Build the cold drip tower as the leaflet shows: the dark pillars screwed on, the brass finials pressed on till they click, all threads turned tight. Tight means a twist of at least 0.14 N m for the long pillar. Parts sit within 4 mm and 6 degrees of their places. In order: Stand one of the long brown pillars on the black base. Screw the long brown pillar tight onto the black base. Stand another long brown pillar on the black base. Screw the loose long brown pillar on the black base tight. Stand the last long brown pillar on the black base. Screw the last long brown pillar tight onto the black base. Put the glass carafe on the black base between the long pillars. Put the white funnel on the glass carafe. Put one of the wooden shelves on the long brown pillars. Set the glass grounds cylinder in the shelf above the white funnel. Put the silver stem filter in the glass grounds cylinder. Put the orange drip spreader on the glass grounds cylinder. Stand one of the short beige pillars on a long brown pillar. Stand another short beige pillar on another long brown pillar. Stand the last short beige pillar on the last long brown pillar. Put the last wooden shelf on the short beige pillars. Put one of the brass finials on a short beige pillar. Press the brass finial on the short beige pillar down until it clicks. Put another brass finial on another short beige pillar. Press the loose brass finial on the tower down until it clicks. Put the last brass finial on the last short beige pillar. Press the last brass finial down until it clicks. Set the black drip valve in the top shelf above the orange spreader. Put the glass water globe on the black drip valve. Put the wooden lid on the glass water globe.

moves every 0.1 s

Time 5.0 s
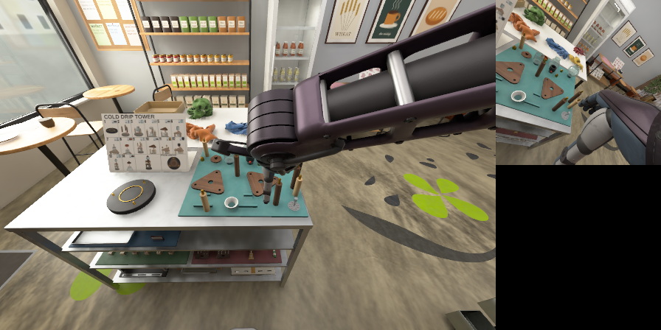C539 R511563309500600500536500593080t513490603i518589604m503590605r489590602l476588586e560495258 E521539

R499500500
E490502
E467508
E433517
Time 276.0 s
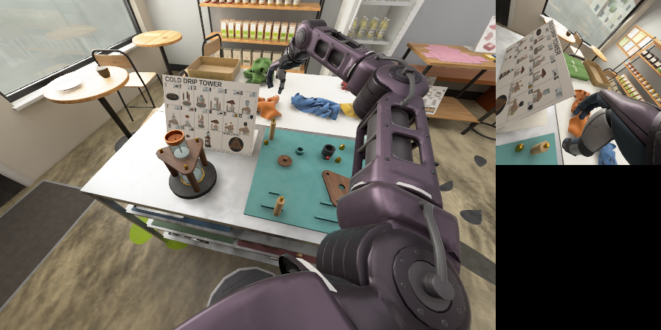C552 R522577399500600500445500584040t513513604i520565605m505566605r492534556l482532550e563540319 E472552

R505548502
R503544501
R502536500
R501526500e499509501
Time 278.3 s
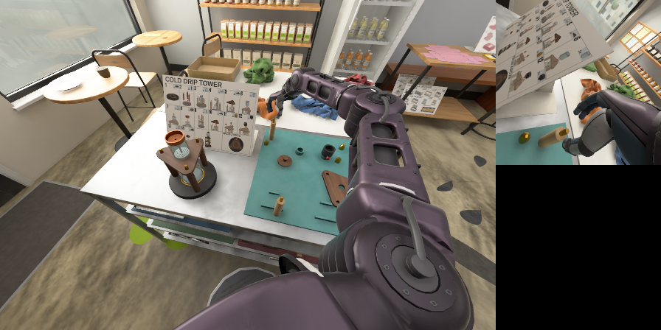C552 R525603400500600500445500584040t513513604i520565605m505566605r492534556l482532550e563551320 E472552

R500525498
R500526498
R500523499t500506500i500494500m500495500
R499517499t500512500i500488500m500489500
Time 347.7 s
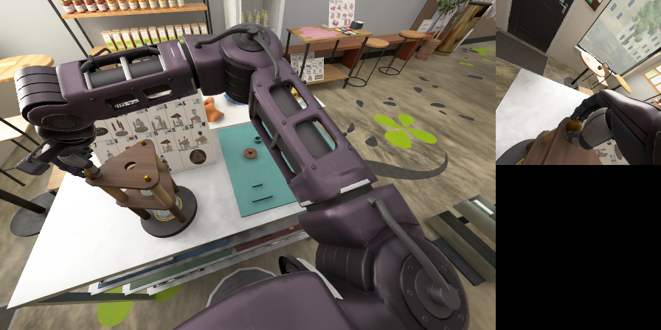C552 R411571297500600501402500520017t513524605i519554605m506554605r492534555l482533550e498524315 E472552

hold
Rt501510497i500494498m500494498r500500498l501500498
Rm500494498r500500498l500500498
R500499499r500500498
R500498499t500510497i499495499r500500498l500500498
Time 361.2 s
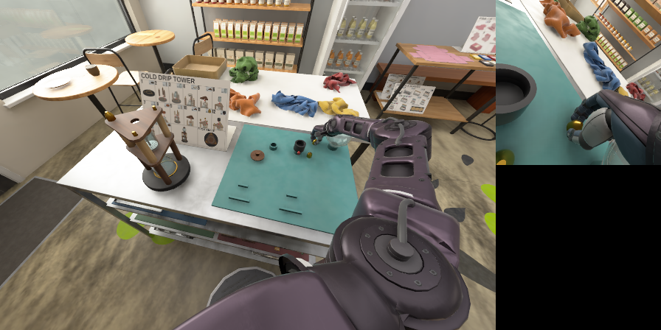C552 R577635391503600500486500599013t513527603i519552605m505555605r492533552l482533547e579560309 E472552

Rr500500498l500500498
R500502497r500500498l500500498
R500496497
R500487496r500500498l501501498
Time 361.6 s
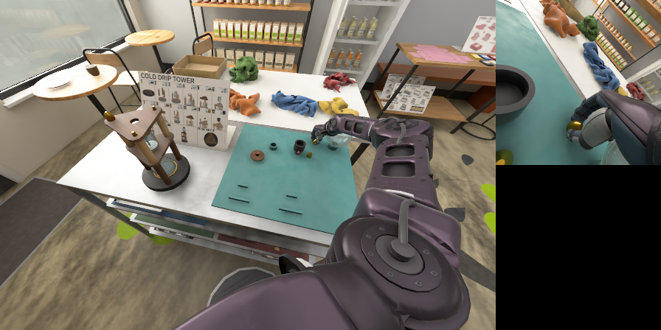C552 R577634391502600499486501599014t513526604i519551604m505554605r492533550l482533545e579560309 E472552

R500472497
R498457497t499510497i500497499m500494497r500501498
R497450497t499508498i500498500m500495498l500501499
R498453498t499509497i500497499m500494497e511483490
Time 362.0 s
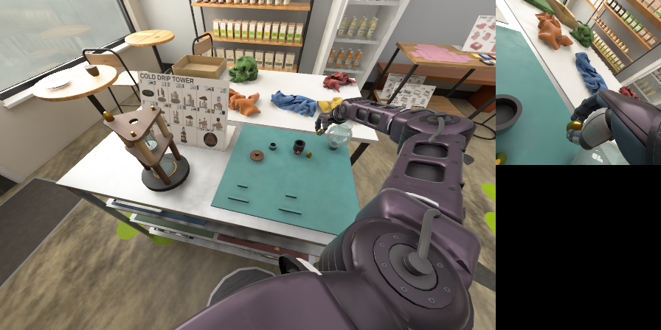C552 R577617390501600500487500599014t513526604i520551605m505554605r492534548l482534544e585553304 E472552

R499465499t500511497m500493498r500501499l500501499
R499478499t500512496i500496498m500492497
R499489499i499496499l500501499
Rr500501499
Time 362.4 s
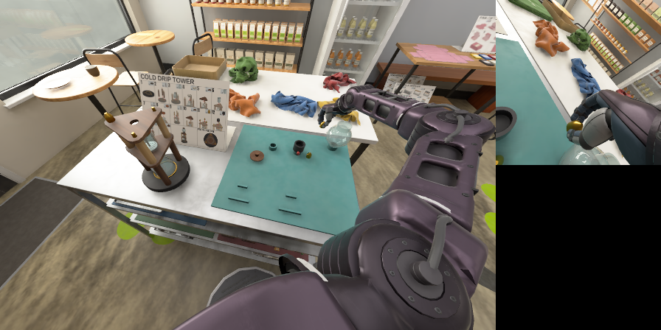C552 R577609390500600500486500599013t513526604i520551604m506554605r492535548l482535543e587550302 E472552

hold
hold
hold
hold
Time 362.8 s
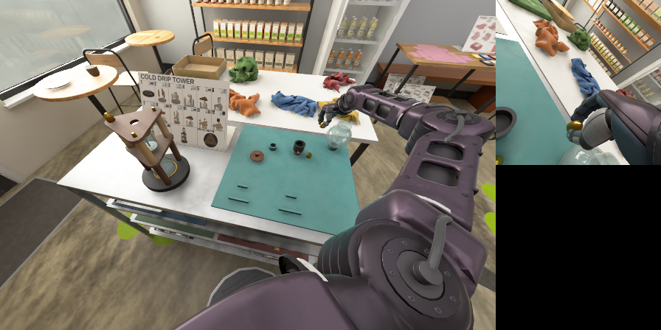C552 R577609390500600500486500599013t513526604i519551605m506554605r492536547l482535543e587550302 E472552

hold
hold
R498496499
R499489499e500490500
R499481499e500480501
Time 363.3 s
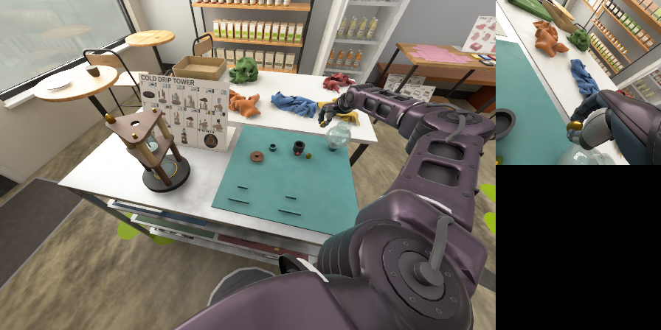C552 R577608390500600500486500599013t513526604i519551605m506554605r492536547l482535543e587551302 E472552

R499475498e499474501
R498471498e500475500
R499471499e500477499
R499475499e500479500
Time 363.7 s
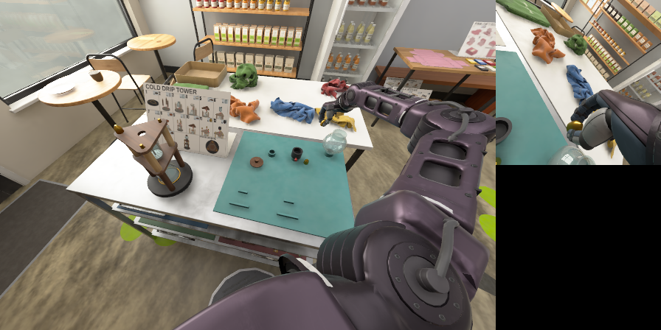C552 R576606390500600500486500599013t513526604i519551605m506554605r492536547l482535543e587550302 E472552

R499479499e500480500
R499480499e500480500
R499479499e500480501
R499478499e500479500
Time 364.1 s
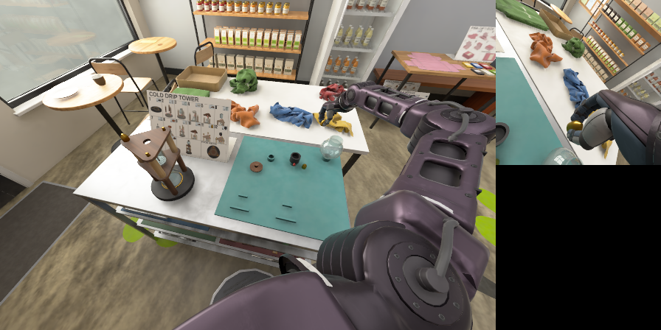C552 R576606390500600500486500599013t513526604i519551605m506554605r492536547l482535543e587550302 E472552

R499482498e499479501
R499488498e499483501
R499495499
hold
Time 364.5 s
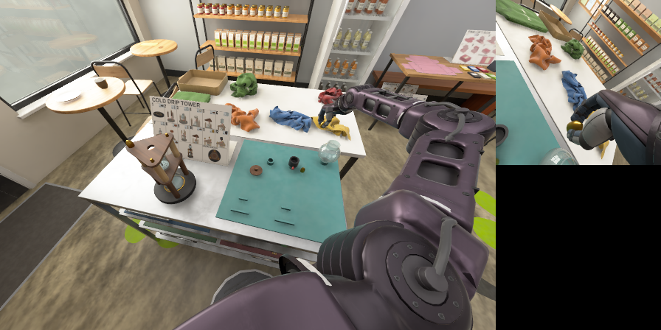C552 R577609390500600500486500599013t513526604i519551605m506554605r492536547l482535543e587549302 E472552

hold
Ri500496499m499491497
hold
R496498498
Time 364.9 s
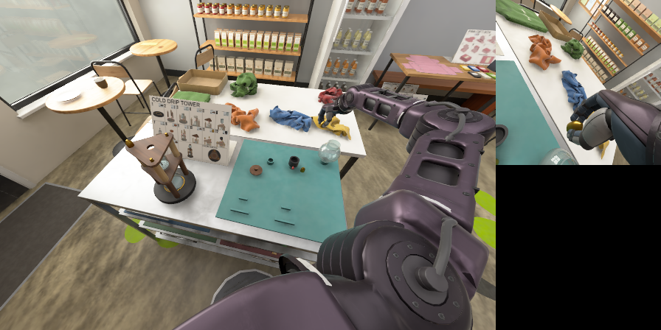C552 R576608390500600500486500599013t513526604i520551605m505554605r492536547l482535543e587549302 E472552

R490498497
R481497496500499500500
R467494494
R456493492500498500500
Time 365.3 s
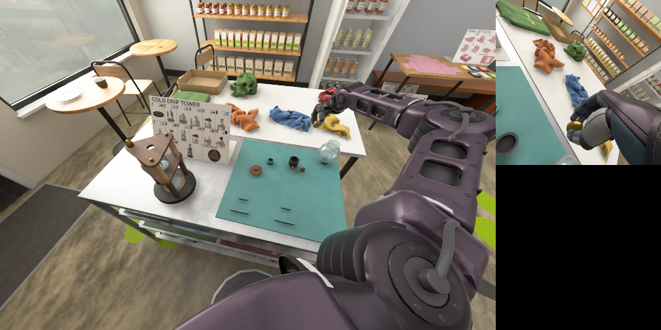C552 R566607388500600500485500599013t513526604i520550605m505554605r492536547l482535543e587549302 E472552

R449492490500497500500m500491496
R447492490500497500500
R446492490500498500500
R446492490500498500500e486494513
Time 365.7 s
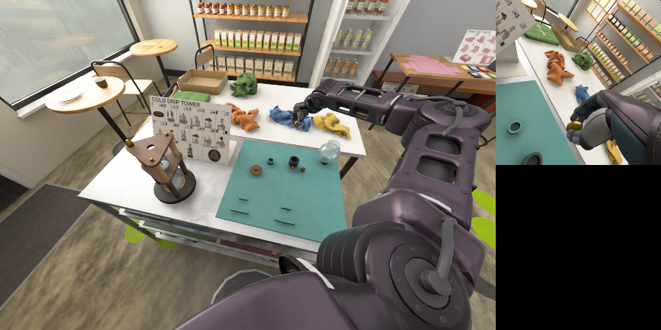C552 R544604384501600500482500598013t513526604i520550605m505554605r492536547l482535543e585547305 E472552

R446493490500497500500e483491515
R446492491500497500500
R446492490500497500500
R446493490500497500500
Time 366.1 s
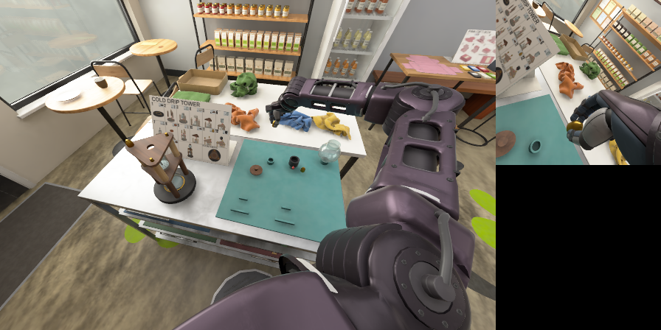C552 R520601380501600501478500597013t513526604i520550605m505554605r492536547l482535543e576544312 E472552

R447493490500497500500
R447492490500497500500
R447492490500498500500e466491517
R447492490500498500500e463490516
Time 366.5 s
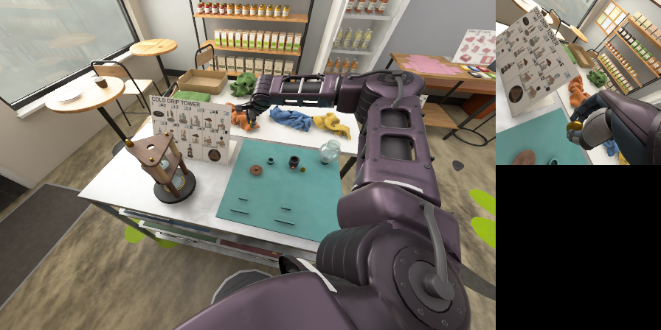C552 R497598376501600500474500597013t513526604i520550605m505554605r492536547l482535543e563541319 E472552

R447491490500497500500e462492514
R447492490500497500500e461494512
R448492490500497500500
R447492491501497500500
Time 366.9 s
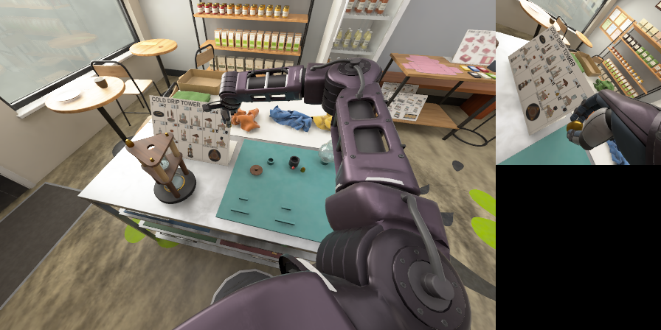C552 R475594372502600500470500595013t513526604i520550605m505554605r492536547l482535543e546538324 E472552

R447492490501498500500
R447492490500498500500e455496502
R447492490500497500500e454495499
R447491490501497500500
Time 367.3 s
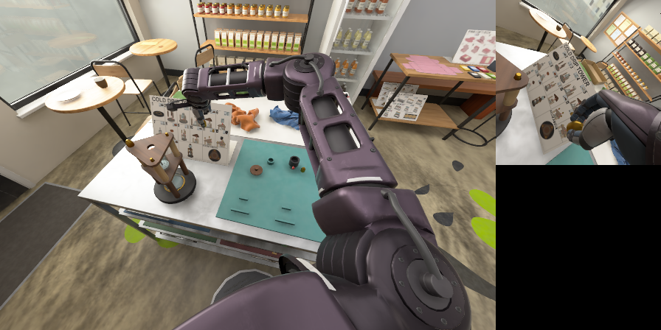C552 R452592369502600500466501594013t513526604i520550605m505554605r492536547l482535543e526537325 E472552

R447492489501498500500
R448492489501498500500
R451493490501497500500
R457494492
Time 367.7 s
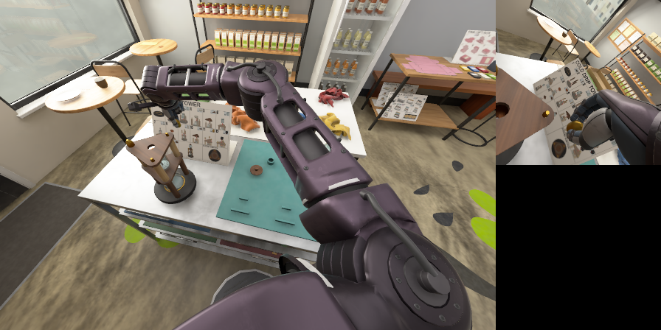C552 R430589365503600501463500593013t513526604i520550605m505554605r492536547l482535543e505538321 E472552

R466495493500498500500
R476496494
R486497496501499501500
R492498498
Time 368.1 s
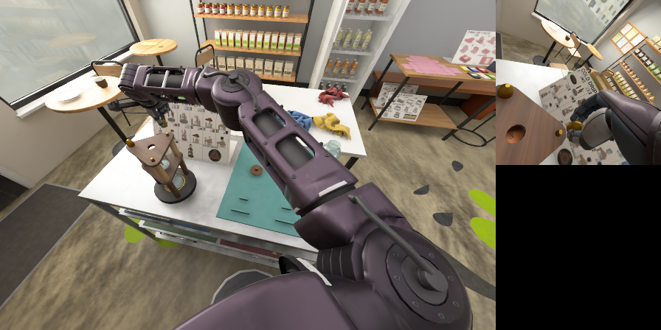C552 R421587363502600501461500592013t513526604i520550605m505554605r492536547l482535543e494540316 E472552

hold
hold
hold
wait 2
R501499498
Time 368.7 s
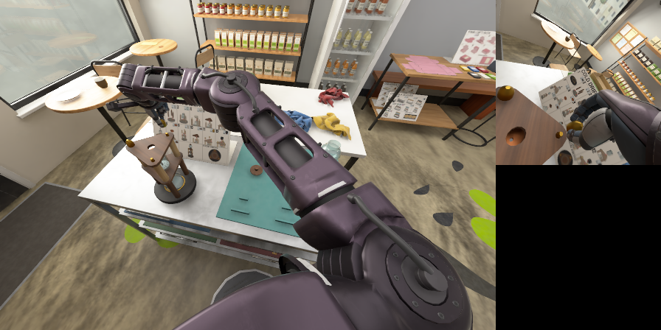C552 R421587363502600501461500592013t513526604i520550605m505554605r492536547l482535543e493540316 E472552

hold
R501499499
hold
hold
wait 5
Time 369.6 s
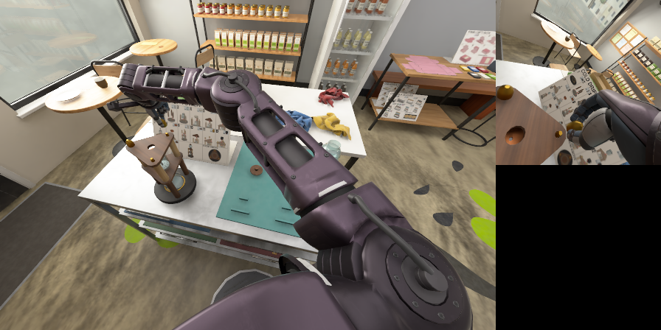C552 R421587363502600501461500592013t513526604i520550605m505554605r492536547l482535543e493540316 E472552

R499501497502500499500
R498504495503500498500e497496497
R498509495503500498500e496500498
R498512495503501498500
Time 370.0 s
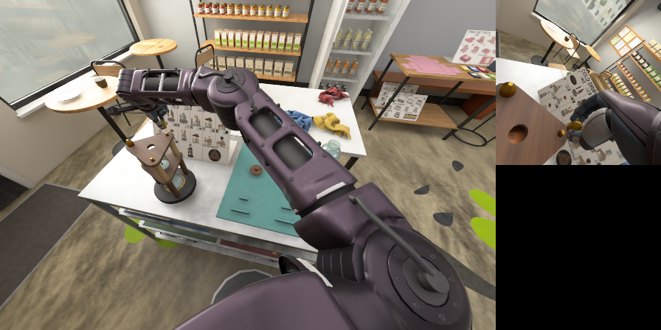C552 R421589362504600504461498592013t513526604i520550605m505554605r492536547l482535543e492539315 E472552

R499514497502500499500
R500513498
R500511499
R500508499
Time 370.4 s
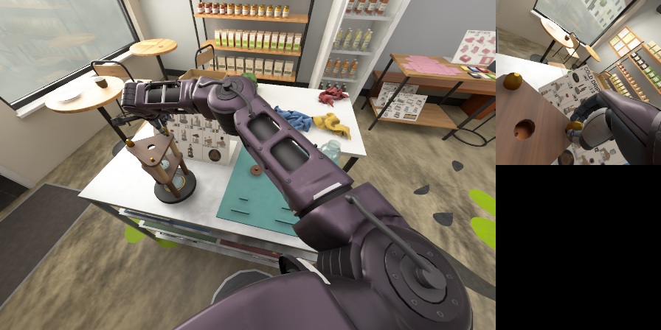C552 R420595362505600506461496592013t513526604i520550605m505554605r492536547l482535543e492543315 E472552

R500507498
R500506498
hold
hold
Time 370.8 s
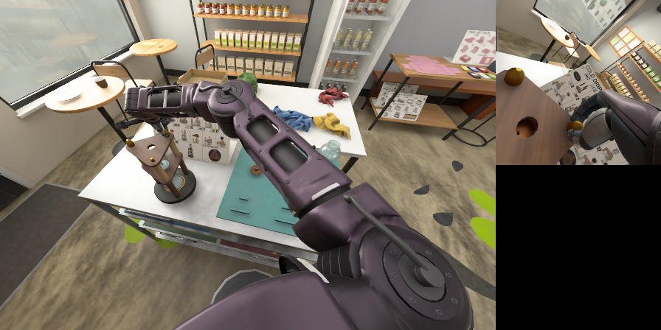C552 R421598362505600506461496592013t513526604i520550605m505554605r492536547l482535543e492544316 E472552

R500500498
hold
Rt501509498i499497499m499493497
Rt500503499i500499499m500497499
Rt500499500i500501500m500501500
Rt500497500i500504500m501504500
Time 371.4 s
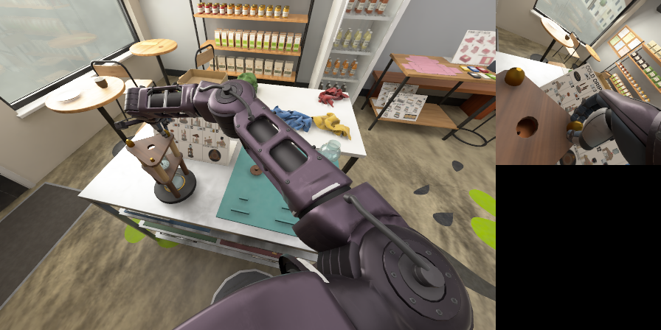C552 R421598362505600506461496592015t513525604i520551604m505554605r492536547l482535543e492544316 E472552

Rt500496500i500505500m500505500
Ri500504500
Ri500504500m500502500r500500501l500499502
Rt500498500i500504501r500499503l500499503
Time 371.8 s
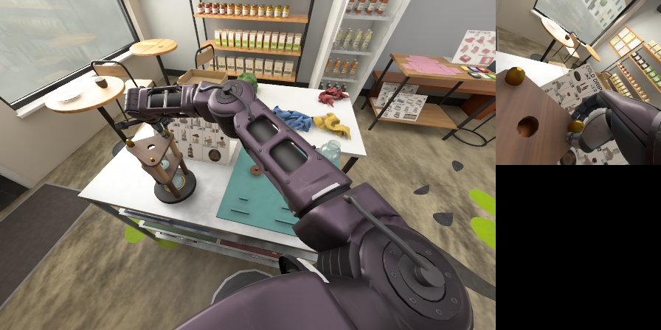C552 R421598362505600506461497592024t513521604i520556605m505559605r492536547l482535543e492544316 E472552

R500498499r500497504l501498505
R500495499r500499505l500499503
R499491499l500500503
R499485499r500500503l500500502
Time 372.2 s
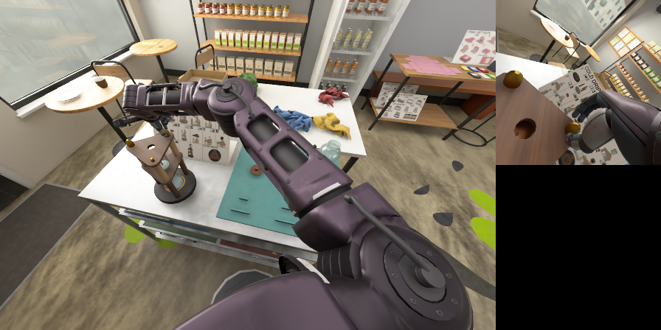C552 R420595362505600506461496592026t512520604i520559605m506559605r492534553l482534548e492543316 E472552

R499482501
R498485506r500500502
R497491510r500500502l500499502
R497497510
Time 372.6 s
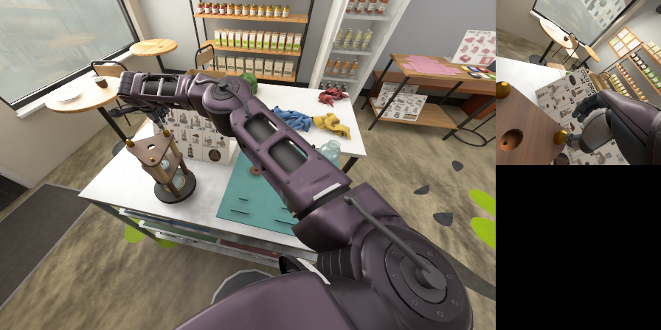C552 R420590366505600506461497592026t512520604i520559605m506559605r492534555l482533550e490542314 E472552

R497501508
R498504503
R500505500
R500506498
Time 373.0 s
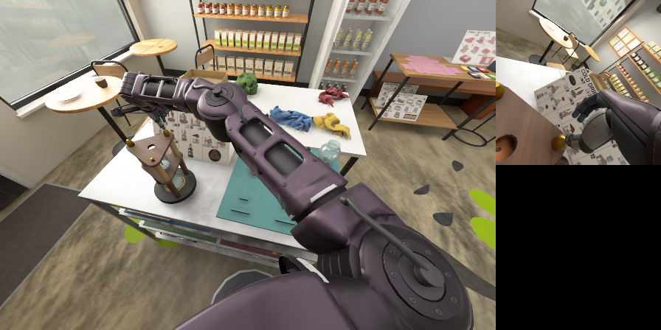C552 R419592367505600506461497592026t512520604i520559605m506559605r492534555l482533550e487544313 E472552

R500508498
R500510499t500499501
R500512500
Rt500496502
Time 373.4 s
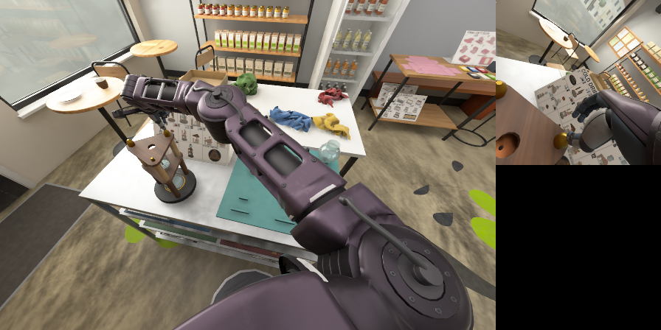C551 R419593368504600506461496592022t512524603i520559605m506559605r492534555l482533550e487545314 E472552

R499511501t501494502
Rt501493502
Rt501493502
R499510501t501492502
R499504501t501491502
R499497501t502490502
